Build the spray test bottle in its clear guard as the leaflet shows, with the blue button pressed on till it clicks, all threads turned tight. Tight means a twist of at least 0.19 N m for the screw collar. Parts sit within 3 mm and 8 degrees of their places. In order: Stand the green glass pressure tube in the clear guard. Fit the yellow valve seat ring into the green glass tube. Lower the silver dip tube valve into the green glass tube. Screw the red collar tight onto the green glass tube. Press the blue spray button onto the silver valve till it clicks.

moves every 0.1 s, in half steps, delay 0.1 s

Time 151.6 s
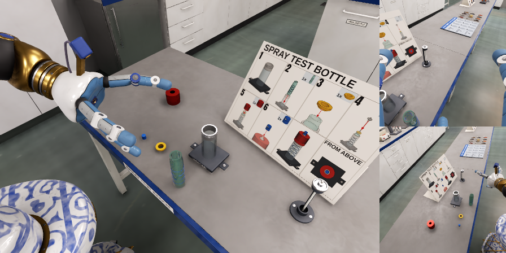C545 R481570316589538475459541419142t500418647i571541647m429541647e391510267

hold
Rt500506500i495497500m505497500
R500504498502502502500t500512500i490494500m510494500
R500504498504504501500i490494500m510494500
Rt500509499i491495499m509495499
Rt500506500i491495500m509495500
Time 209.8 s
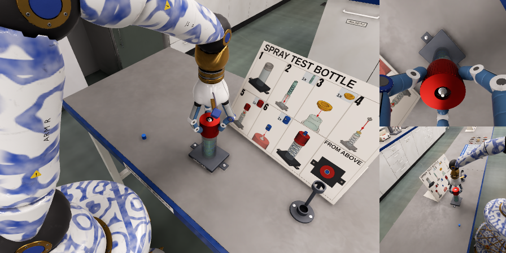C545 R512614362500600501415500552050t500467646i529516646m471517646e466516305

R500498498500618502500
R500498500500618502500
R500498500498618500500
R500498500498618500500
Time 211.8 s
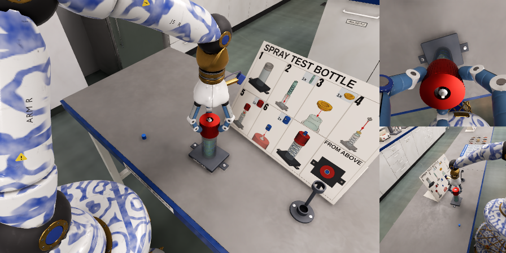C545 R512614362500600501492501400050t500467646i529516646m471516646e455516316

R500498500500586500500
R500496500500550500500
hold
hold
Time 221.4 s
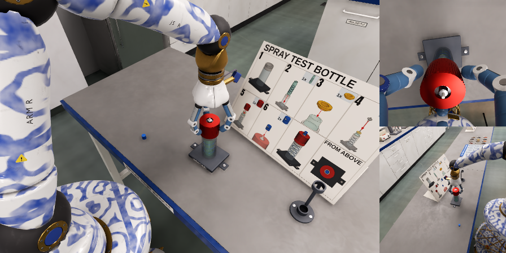C545 R512615362500600501527501404062t500461647i532520647m466519647e456516315

R500500500500390500500i501500500
R500498500502392500500
R500500500502390500500
R500500500500390500500
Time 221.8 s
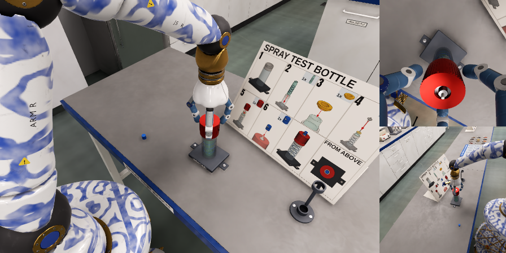C545 R512615362500600501588501452063t500460647i534520647m466519647e458516312

R500500500500390500500
R500500500502390500500t500503500i498498500m503499500
R500500498502392500500t500505500i496497500m505498500
R500498500500394500500t500505500
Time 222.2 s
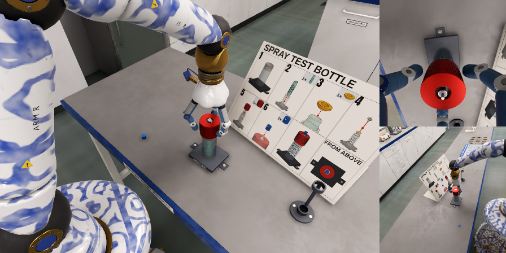C545 R512615362500600501596500528063t500461647i534520647m466519647e460516310

R500498500500404500500t500505500i495498500m505497500
R502500500500420500500t500505500i495498500m505497500
R500500500500454500500t500505500i499500500m502499500
R500500500500488500500t500502499i496497498m505498498
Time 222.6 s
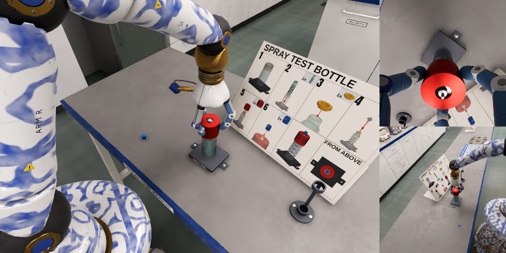C545 R512615362500600501556499583053t500466647i530518647m470517647e462516309

R500500500500530500500t500506498i491493497m510496497
R500500500500566500500t500510496i485490494m515492494
R500500500500594500500t500511497i484491495m515492495
R500500500500610500500i484492495m514492495
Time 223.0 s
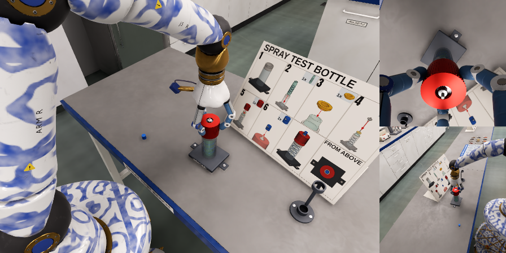C545 R512615362500600501568499573051t500467646i530517647m472517647e461516309

R500498500500616500500
R500498500500618500500
R500500500498618500500i485493495
R500500500498616500500
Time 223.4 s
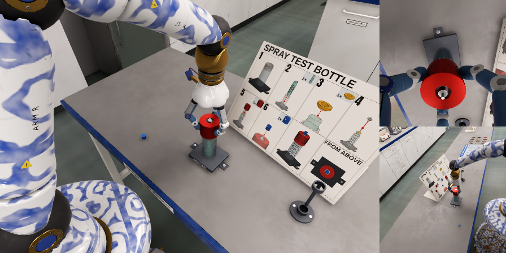C545 R512615362500600501600500501050t500467646i530516646m472516646e459516311

R500498500500618500500
R500498500500616500500i482497495m511489495
R502500500500606500500t500511496i481498495m509486495
R500500500498586500500i482501495m506482495
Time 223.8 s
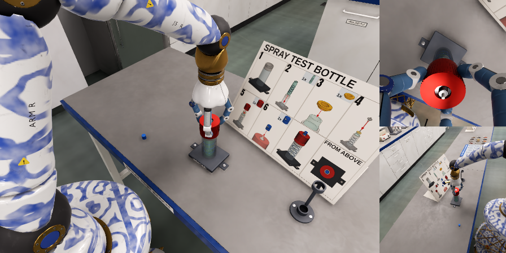C545 R512615362500600501568501427050t500467647i531512646m476522646e457516313

R498500498498552500500i483503496m503476496
R498500500500522500500
hold
hold
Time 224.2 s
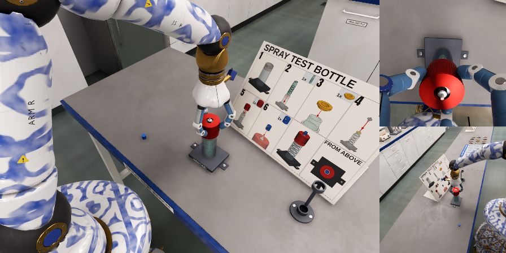C545 R512615362500600501534501406050t500466646i529513646m475521646e457516314

R498498500500502500500t500506498i493500498m505492498
Rt500501500i500499500m501500500
R498498500500502500500t500499500i501500500m500501500
Rt500498500i501501500m498500500
Rt500498500m497500500
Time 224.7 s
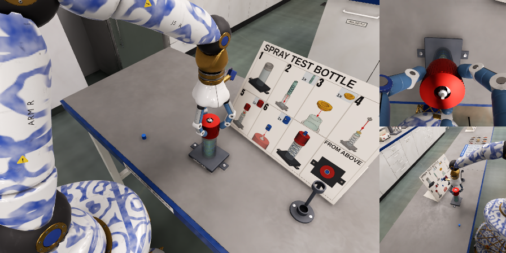C545 R512615362500600501534501406053t500465647i532513646m475523646e456516314

Rt500497500i501502500m497500500
Rt500492500i507507500m490502500
Rt500490500i511510500m488502500
Ri508508500m489501500
Ri504504500
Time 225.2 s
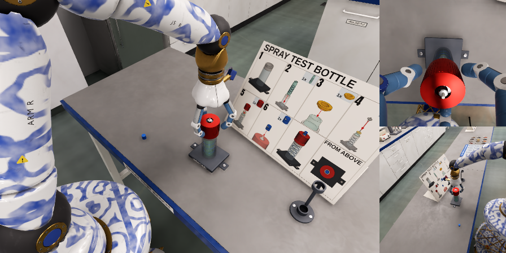C545 R512615362500600501534501406068t500458646i537519646m466524647e456516314

R500496498t500504500i496499500m502496500
R500474500t500510500i491495500m509493500
R500446500t500512500i489494500m510493500
R498416500500498500500t500512500i490494500m510494500
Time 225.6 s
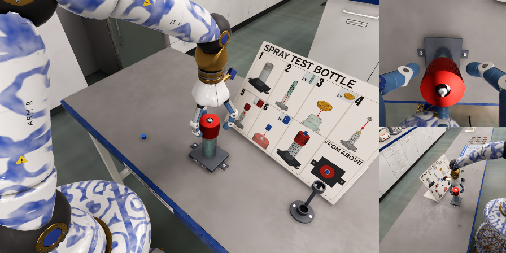C545 R512613362500600501534501406069t500458647i538522646m463521647e456515313

R492400501502492500500t500501500i499499500m502499500
R467412508506472499500t500504499i494497499m506496499
R440442517509452496500t500502500i498499500m502499500
R418492521513438494500t500505500i496498500m504498500
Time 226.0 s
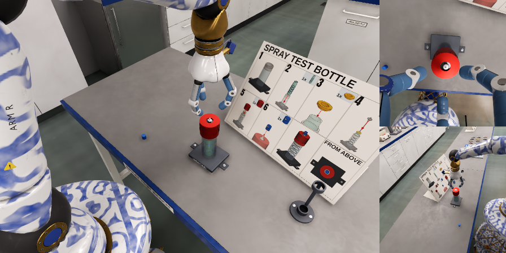C545 R509595363501600503542503409052t500466646i530517646m471517647e451512306

R412538522515432493500t500500501i499500500m501500500
R412566522515432491500t500504499i493496498m507496498
R414574521514434489500t500501500i499499500m501500500
R414574519514436487500t500504499i497498499m503498499
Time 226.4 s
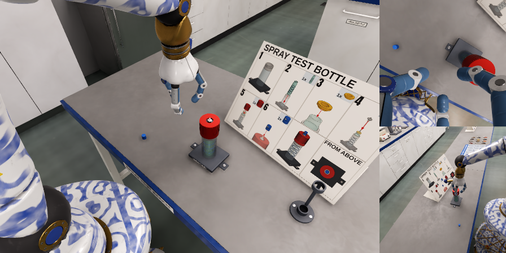C545 R492600367503599514578506438044t500470647i526515646m475515646e444509298

R416574519514436485500t500500501i501501501m498501501
R418574521513436483500
R416574521513436481500m498501501
R416574521513438479500t500499500
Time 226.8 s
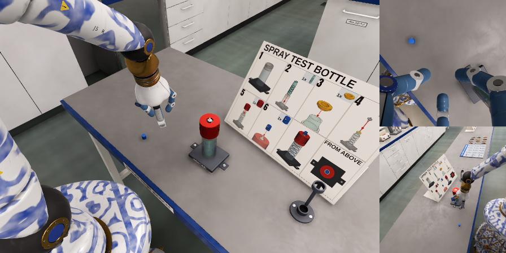C545 R474615372505597524598500480040t500472647i525514646m476514646e442509296

R420572518513440479500
R436558516511452482500
R453542510508466486500
R473522507505482493500
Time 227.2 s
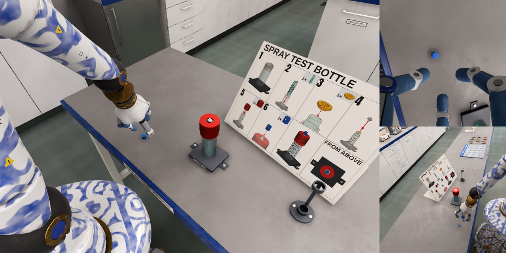C545 R458630376507594534597485521042t500471647i525515646m475514647e441510302

hold
hold
R500500498500500502500
hold
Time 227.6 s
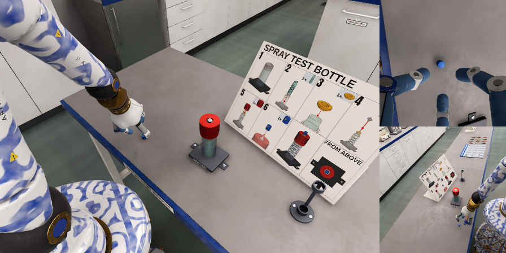C545 R455632377507593537594482528042t500471647i525515646m475514647e441510304

R500500500
hold
hold
R502500500
R502502500
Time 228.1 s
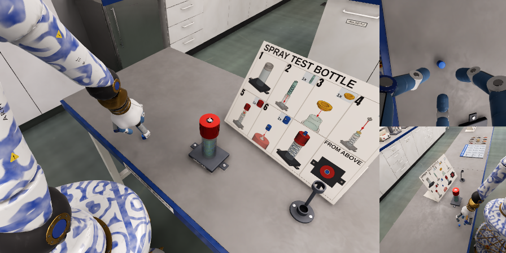C545 R455632377506593537594482528042t500471647i525515646m475514647e441510304

hold
hold
hold
R501504506492500501500t500502500i499499500m501500500
R502510512482498503500t500504499i496497499m505497499
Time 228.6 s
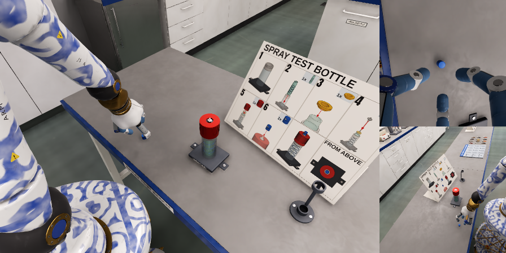C545 R455633377506593537594482528042t500471647i525515646m475514647e441511305

R502516520472498505500t500502500i499499500m502499500
R502520522467500506500t500502499i498499499m502498499e502524569
R502522524465500506500t500506498i494496498m507496497
R502524524467498506500t500504500i497498500m503498500
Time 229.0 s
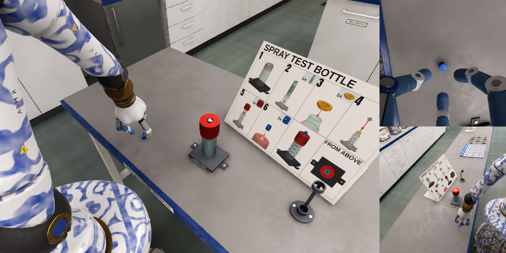C545 R455636380503598520595491531036t500474646i523513646m478513646e442514315

R503534516474498505500i498499501m502499501
R500544510486500502500t500498501i501501501m498501501
R499540504494500501500t500503499i495498499m505498499
R500528500t500501500i499500500m501500500
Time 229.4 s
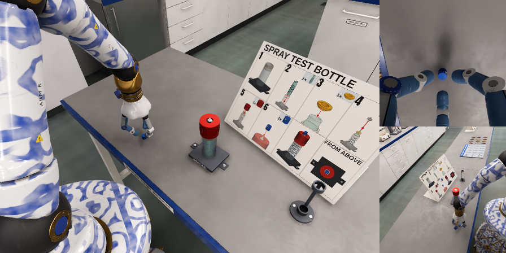C545 R455643383500600501594500533029t500477646i520511646m481511646e444521328

R502514500t500505499i495497498m506497498
Rt500499501i501500501m498501501
hold
hold
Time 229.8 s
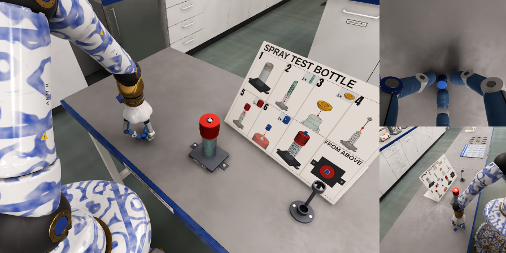C545 R455647383500600501594500533022t500480646i517510645m484509645e444522331

R498500500t500502501i499500501m500500501
Rt500503499i497498499m503498499
R498500500t500502500i499499500m501499500
Rt500505500i496498500m504498500
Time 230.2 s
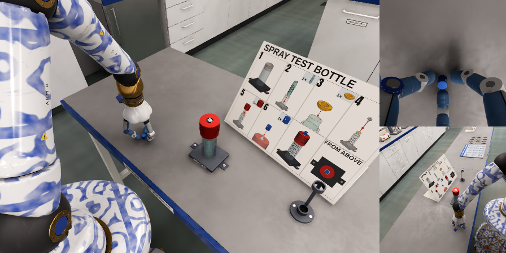C545 R455647383500600501594500533024t500480647i517510646m483510646e444522331

Rm503498501
Rt500505500i496498500m504498500
Rt500505500i496497500m504497500
Rt500505500i496497500m505497500
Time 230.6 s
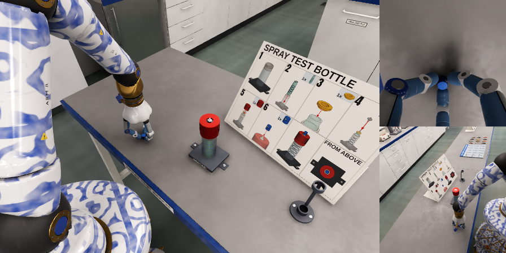C545 R455647383500600501594500533016t500485647i514508647m486508647e444522331

Rt500503500i496497500
Rt500505497i494496496m507496496
Rt500510494i487493491m513492491
Rt500515491i481490487m519489487
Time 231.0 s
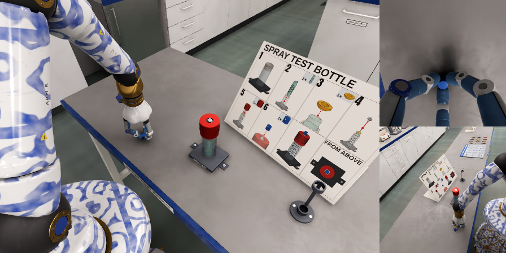C545 R455647383500600501594500533011t500487647i512507647m488507648e444522331

Rm518490488
Ri482491489
hold
Rt500513493
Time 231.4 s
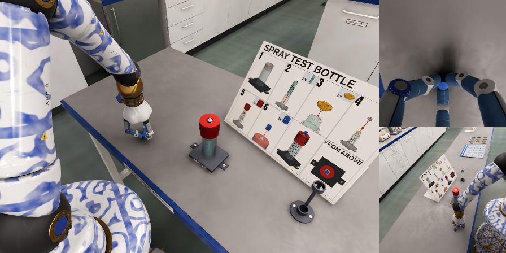C545 R455647383500600501594500533009t500488646i511506646m489506646e444522331

R500496500
R504474497500498500500
R511448496502492500500
R532428486509474496500
R557420476515456493500
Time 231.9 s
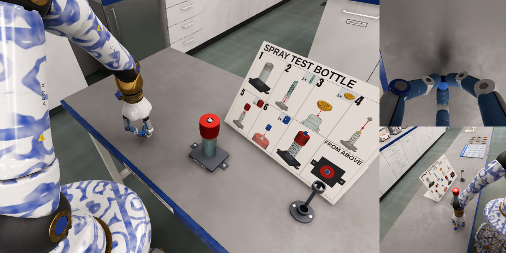C545 R456642383500600501594500535009t500488646i511506646m489506646e444520328

R571418467522444486500
R577422466525442479500
R577424466526440473500
R577424466521440468500
